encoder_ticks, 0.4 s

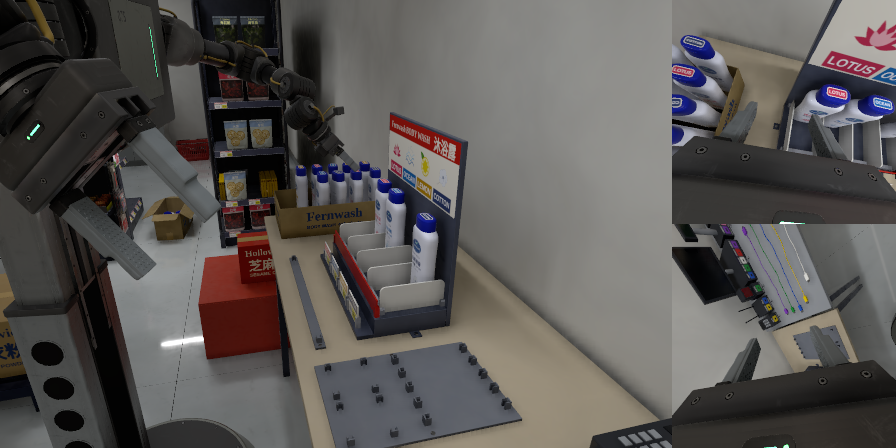R joints 94 117 -73 143 -72 -10 38, 312 -562 475, 63 -14 -77, -75 16 -64, 70. L joints 68 61 -91 115 -43 -53 -50, 564 381 282, 68 10 -73, 14 -99 0, 72. Torso joints 917. Base. Camera 416 -879 607, 7 92 -38, 100 -8 -1
3116,3378,1217,3671,1224,1940,2476,70,2827,2742,1010,3362,1563,1450,1480,72,917,0,0,2048

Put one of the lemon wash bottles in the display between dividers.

3116,3376,1219,3673,1222,1939,2479,70,2737,2924,994,3388,1809,1545,1249,82,917,0,0,2048
